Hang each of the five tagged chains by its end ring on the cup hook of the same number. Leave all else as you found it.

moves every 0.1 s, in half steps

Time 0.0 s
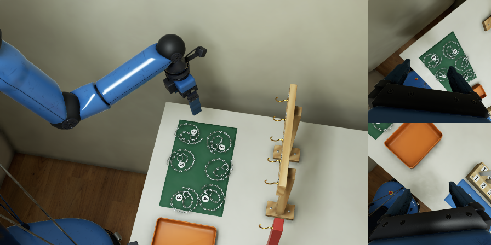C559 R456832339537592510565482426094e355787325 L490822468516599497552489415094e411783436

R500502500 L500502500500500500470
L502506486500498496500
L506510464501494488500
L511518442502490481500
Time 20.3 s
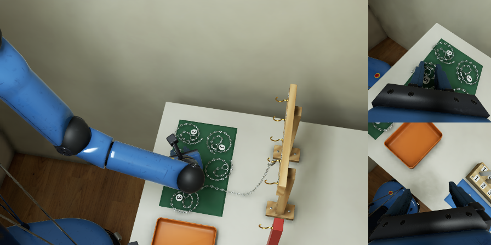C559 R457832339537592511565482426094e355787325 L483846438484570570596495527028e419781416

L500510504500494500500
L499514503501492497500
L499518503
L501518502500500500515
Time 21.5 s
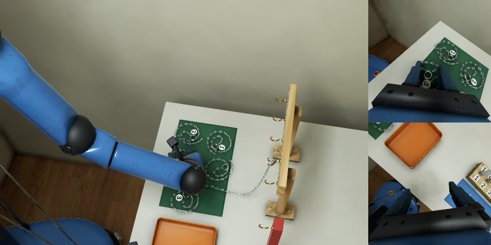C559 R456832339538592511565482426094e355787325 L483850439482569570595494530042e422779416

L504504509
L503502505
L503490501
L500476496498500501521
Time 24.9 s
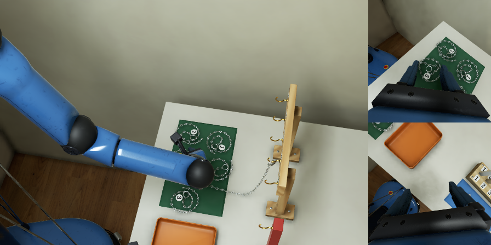C559 R457832339537592511565482426094e355787325 L484843434476575562593500537055e423779415

L498506505497494499500
L499506503495494498497
L499508503495494498500
L497506503497494499497
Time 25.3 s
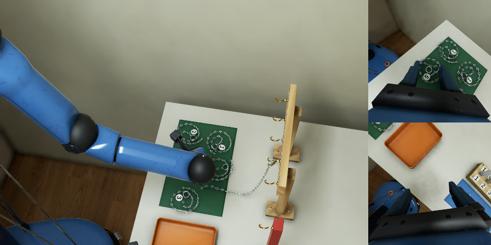C559 R457832339537592511565482426094e355787325 L484844435474577559591500540049e424779416

L497506503497494499500
L499506503497494497497
L500506504497494497500
L498508505495494498497
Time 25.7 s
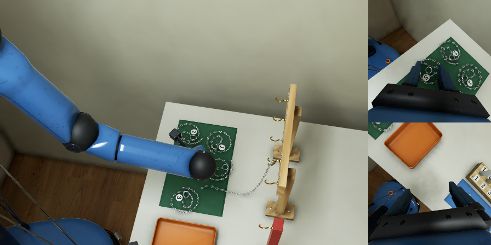C559 R457832339537592511565482426094e355787325 L484845436472578556589500545043e424779417

L497508503495494498500
L497508503497494499497
L499508503497496499500
L499508503497496497497
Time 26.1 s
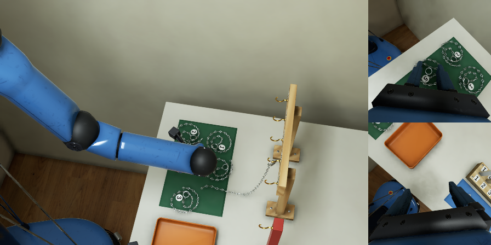C559 R456832339537592510565482426094e355787325 L483847437471580552587500549037e424779418

L499508503497494497500
L497510503497494497497
L498512505497494497500
L497516503497494499497
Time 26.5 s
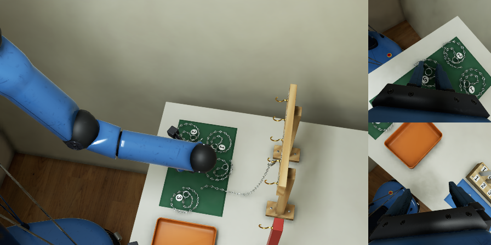C559 R456832339537592511565482426094e355787325 L483849437470582548585500553031e424779419

L500518500
L500518500
L500512500
hold
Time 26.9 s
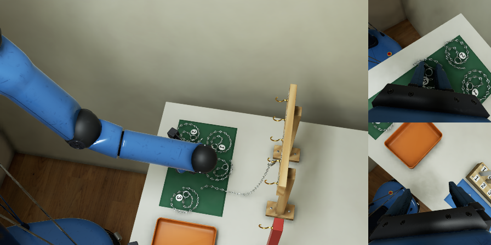C559 R457832339537592510565482426094e355787325 L483851438469582548584500554028e425778419

L500506500497500499500
L500506500497500499497
hold
hold
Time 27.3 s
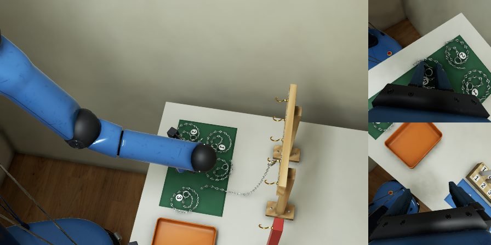C559 R456832339538592510565482426094e355787325 L483852438470583547584500554028e425778419

hold
hold
L500506500500500500497
hold
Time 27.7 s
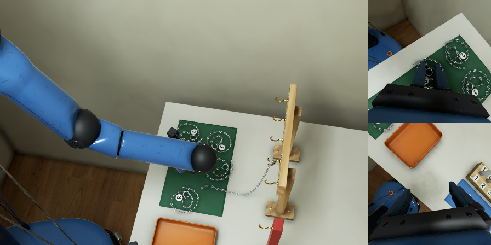C559 R456832339538592511565482426094e355787325 L483852437470583547584500554022e425778419

L501506502500500500497
hold
L501506502500500500497
hold
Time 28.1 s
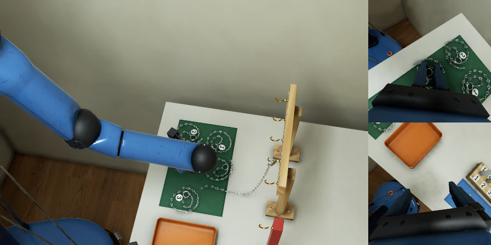C559 R456832339538592511565482426094e355787325 L483852437470583547584500554019e425778419

hold
L501484502
L501462502500504500500
L504448498503510501500
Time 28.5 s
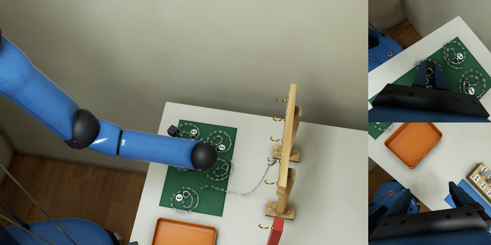C559 R457832339537592510565482426094e355787325 L483847438470583547585500553019e423779419

L506444493503518503500
L509440491506526504500
L513440490508532503500
L515438489508534503500
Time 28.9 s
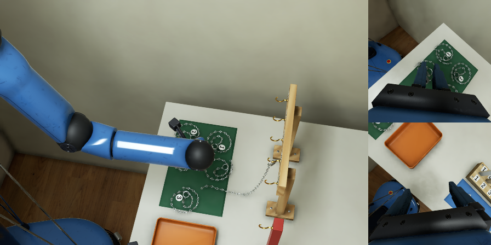C559 R456832339537592511565482426094e355787325 L485834436479580555593500537019e419781418

L515438491508536503500
L515436489510536502500
L515436489510536502500
L515436489510536502500
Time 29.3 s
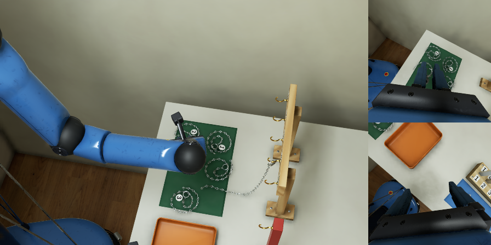C559 R457832339537592510565482426094e355787325 L489819433494576564600500510019e415782416

L515436489512536501500
L515436489511536499500
L516438486508536498500
L516438486508536498500
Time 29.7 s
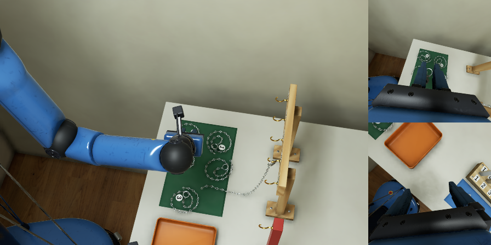C559 R457832339537592511565482426094e355787325 L492805430513572568598500481019e411783416

L515436489510536498500
L515436489510536498500
L514436487509536496500
L514438487508536494500
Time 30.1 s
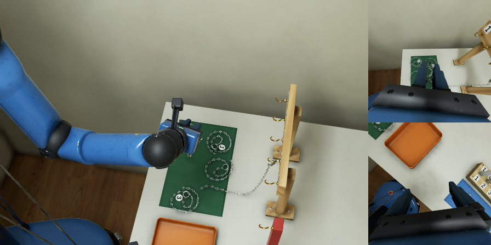C559 R457832339537592511565482426094e355787325 L495790428534566567589500455019e408784416

L514438487509534496500
L514436487507534497500
L514436487506536495500
L514438487506536493500
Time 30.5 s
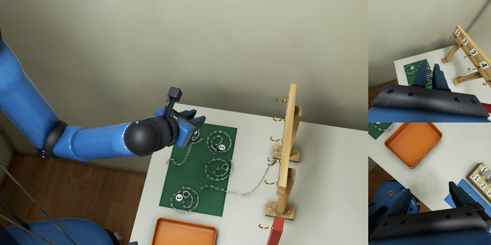C559 R456832339537592511565482426094e355787325 L498777425551562560576500435019e406785416

L514440487506536493500
L513444485506536493500
L513450485504536494500
L515458484502536495500
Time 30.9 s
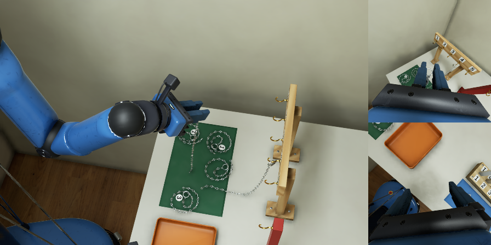C559 R456832339537592511565482426094e355787325 L501762421571557543552500414019e406785417

L515466484501536497500
L517476484500538500500
L518486483500538500500
L518496481496534500500
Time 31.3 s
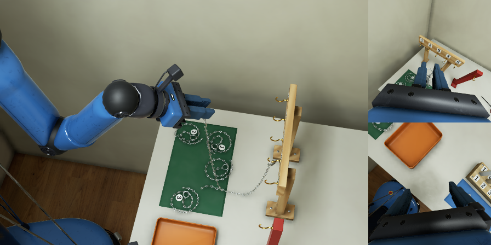C559 R456832339537592511565482426094e355787325 L505757418579556524529500404019e408784418

L519504478490530502500
L527518472486526504500
L538532463485524505500
L549550453492518506500
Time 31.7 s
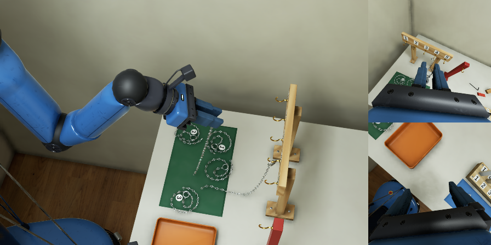C559 R456832339537592510565482426094e355787325 L512760411581559499504492400019e410784420

L554566446503510507500
L555574444511508506500
L555576444515506504500
L553574447511500504500
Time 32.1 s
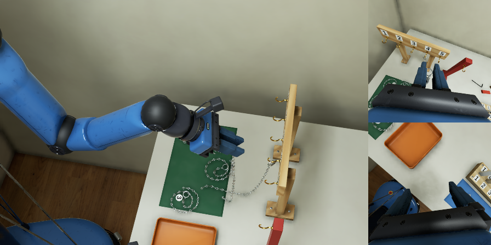C559 R457832339537592510565482426094e355787325 L523773401578562497498497400019e414783417

L547566454503496503500
L535550466501496502500
L520530477
L510516489500498500500
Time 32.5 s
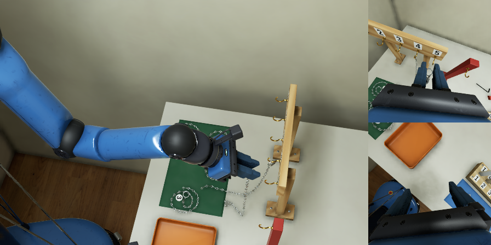C559 R457832339537592510565482426094e355787325 L533786391577564500500500400019e418781414

L506508493
L503504497
hold
hold
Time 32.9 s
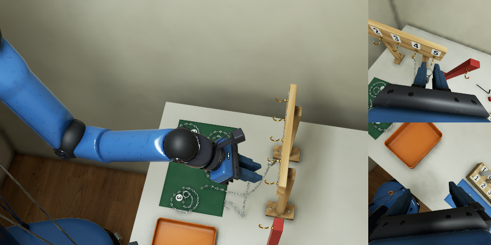C559 R456832339537592510565482426094e355787325 L533787391577564500501500400019e418781413

L500502500
hold
hold
hold
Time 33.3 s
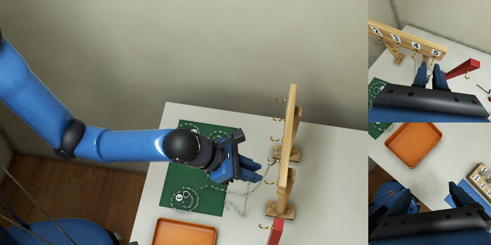C559 R457832339537592510565482426094e355787325 L533787391577564500501500400019e418781413

hold
hold
hold
hold
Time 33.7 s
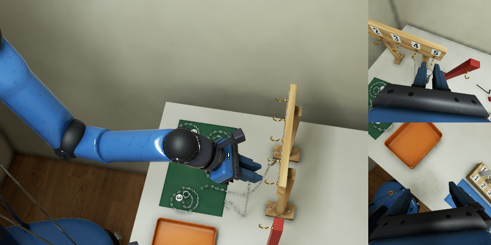C559 R457832339537592511565482426094e355787325 L533787390577564500501500400019e419781413

hold
hold
hold
hold
L514504496
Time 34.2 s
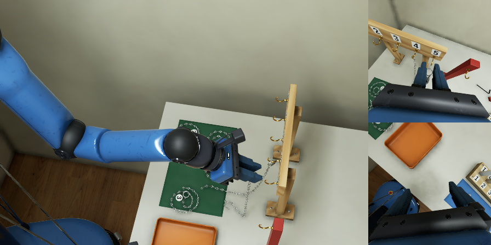C559 R457832339537592510565482426094e355787325 L533787390577564500501500400019e419781413

L530506493
L534506493
L530506493502498499500
L515510495
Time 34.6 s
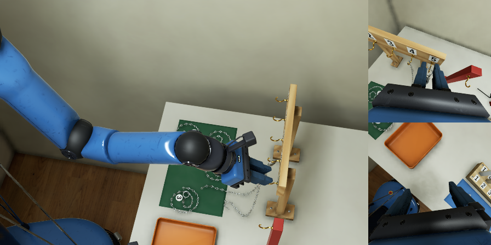C559 R457832339537592510565482426094e355787325 L540788389577564501502500400019e424778412

L504514498500500500500
L500518500
L498518501
L498516501
